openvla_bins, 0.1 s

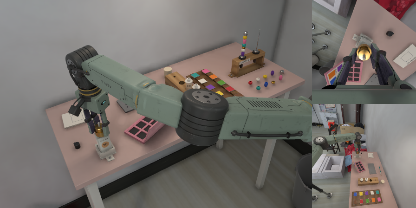R -178 77 910, 6 78 63, -84 -30 45, 36. Base. Camera 728, -7 -78 -63

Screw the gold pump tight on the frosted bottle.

128 128 128 130 160 152 0 128 128 128
